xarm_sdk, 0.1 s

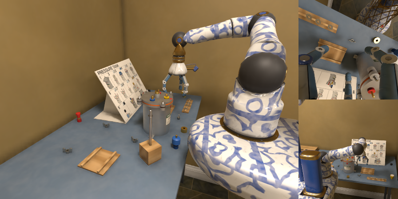R 337 -311 156, -1 1 -100, 16 99 1, 100, tips 0 -62 147, 47 27 147, -50 29 147. Base. Camera 201 533 453, 30 -88 -38, -95 -32 0
arm.set_servo_cartesian([336.8, -310.7, 156.2, 179.4, -0.4, 170.9])
arm.set_gripper_position(599)
arm.move_thumb(0.0, -62.3, 147.0)
arm.move_index(47.3, 27.3, 146.8)
arm.move_middle(-49.6, 28.7, 147.1)
base.move(0.0, 0.0, 0.0)

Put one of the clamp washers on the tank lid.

arm.set_servo_cartesian([320.3, -350.5, 114.7, 179.7, 0.0, 161.4])
arm.set_gripper_position(493)
arm.move_thumb(0.0, -53.7, 147.0)
arm.move_index(37.3, 21.3, 145.3)
arm.move_middle(-40.6, 23.7, 147.1)
base.move(0.1, 0.2, 0.0)
